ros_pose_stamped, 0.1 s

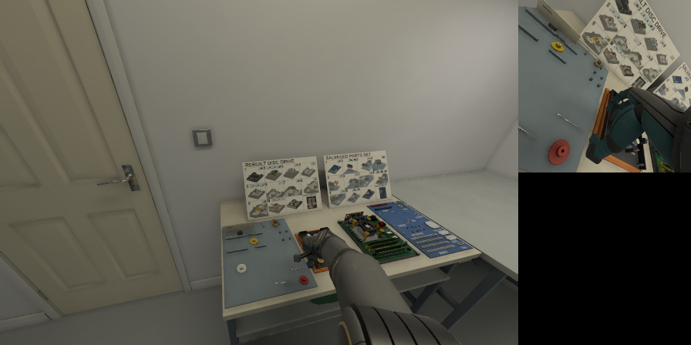R 411 -104 68, 0 0 -100, 98 -19 0, 31, tips 13 8 93, 13 67 92, 5 36 62. Base. Camera 29 142 629, 87 -16 -46, -18 -98 0
pose: {position: {x: 0.4111, y: -0.1040, z: 0.0678}, orientation: {x: 0.771, y: 0.637, z: 0.001, w: 0.003}}
gripper: {position: 0.0306}
thumb: {thumb_x: 0.0131, thumb_y: 0.0084, thumb_z: 0.0934}
index: {index_x: 0.0134, index_y: 0.0667, index_z: 0.0921}
middle: {middle_x: 0.0051, middle_y: 0.0365, middle_z: 0.0623}
base: {forward: 0.0000, left: 0.0000, turn_left: 0.000}

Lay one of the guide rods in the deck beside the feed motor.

pose: {position: {x: 0.4095, y: -0.0810, z: 0.0428}, orientation: {x: 0.722, y: 0.692, z: -0.002, w: 0.000}}
gripper: {position: 0.0170}
thumb: {thumb_x: 0.0141, thumb_y: 0.0184, thumb_z: 0.0904}
index: {index_x: 0.0144, index_y: 0.0567, index_z: 0.0912}
middle: {middle_x: 0.0050, middle_y: 0.0364, middle_z: 0.0629}
base: {forward: 0.0000, left: -0.0002, turn_left: 0.000}
